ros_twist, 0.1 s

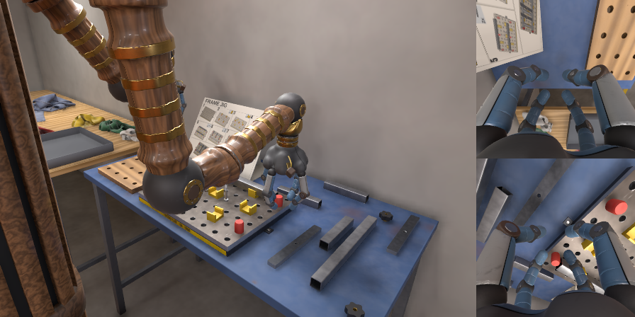R 548 -210 963, 0 1 -100, 9 100 1, 55, tips 0 -37 179, 37 0 179, 0 37 179, -37 0 179. L 681 512 1057, 0 -1 -100, -71 -71 0, 42, tips 0 31 179, 31 0 179, 0 -30 179, -31 0 179. Base. Camera -163 -663 1454, 69 61 -39, 67 -74 1

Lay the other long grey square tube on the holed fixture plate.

right_twist: {linear: {x: -0.066, y: -0.223, z: 0.006}, angular: {x: 0.04, y: -0.08, z: -0.74}}
right_gripper: {position: 0.055}
right_thumb: {thumb_x: 0.000, thumb_y: 0.000, thumb_z: 0.000}
right_index: {index_x: 0.000, index_y: 0.000, index_z: 0.000}
right_middle: {middle_x: 0.000, middle_y: 0.000, middle_z: 0.000}
right_ring: {ring_x: 0.000, ring_y: 0.000, ring_z: 0.000}
left_twist: {linear: {x: 0.000, y: 0.000, z: 0.000}, angular: {x: 0.00, y: 0.00, z: 0.00}}
left_gripper: {position: 0.042}
left_thumb: {thumb_x: 0.000, thumb_y: 0.000, thumb_z: 0.000}
left_index: {index_x: 0.000, index_y: 0.000, index_z: 0.000}
left_middle: {middle_x: 0.000, middle_y: 0.000, middle_z: 0.000}
left_ring: {ring_x: 0.000, ring_y: 0.000, ring_z: 0.000}
cmd_vel: {linear: {x: 0.000, y: 0.000}, angular: {z: 0.00}}
